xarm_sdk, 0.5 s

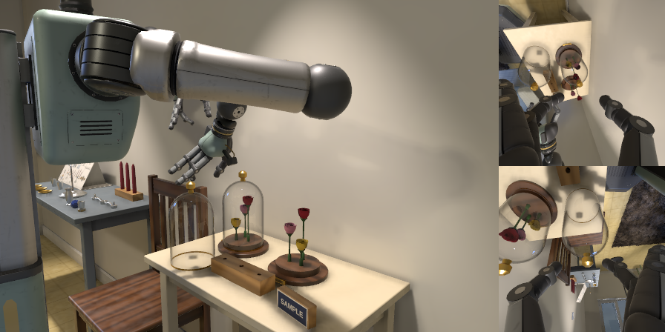R 371 51 280, -6 54 -84, -99 -11 0, 62, tips 0 -41 145, 23 100 132, 0 39 146, -23 99 132. L 469 279 439, 32 -37 -87, 94 6 32, 54, tips 0 37 145, 23 -101 131, 0 -35 146, -23 -103 129. Base. Camera -100 -867 465, 55 82 -15, 83 -56 -1
right.set_servo_cartesian([371.4, 51.2, 280.3, 179.8, 32.9, -84.0])
right.set_gripper_position(421)
right.move_thumb(0.0, -40.8, 144.7)
right.move_index(23.0, 99.5, 131.9)
right.move_middle(0.0, 39.3, 146.3)
right.move_ring(-23.0, 99.0, 132.3)
left.set_servo_cartesian([469.2, 279.1, 438.7, 159.7, 21.9, 85.9])
left.set_gripper_position(366)
left.move_thumb(0.0, 36.8, 144.7)
left.move_index(23.0, -100.9, 130.7)
left.move_middle(0.0, -35.2, 146.3)
left.move_ring(-23.0, -102.5, 129.1)
base.move(0.0, 0.0, 0.0)

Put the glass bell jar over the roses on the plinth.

right.set_servo_cartesian([359.6, 66.2, 287.0, 179.7, 32.8, -82.3])
right.set_gripper_position(424)
right.move_thumb(0.0, -41.2, 144.7)
right.move_index(23.0, 103.5, 128.0)
right.move_middle(0.0, 39.4, 146.3)
right.move_ring(-23.0, 102.6, 128.8)
left.set_servo_cartesian([469.0, 278.7, 438.7, 159.6, 21.8, 85.9])
left.set_gripper_position(373)
left.move_thumb(0.0, 37.1, 144.7)
left.move_index(23.0, -103.4, 128.3)
left.move_middle(0.0, -35.5, 146.3)
left.move_ring(-23.0, -102.5, 129.2)
base.move(0.1, -0.2, 0.0)
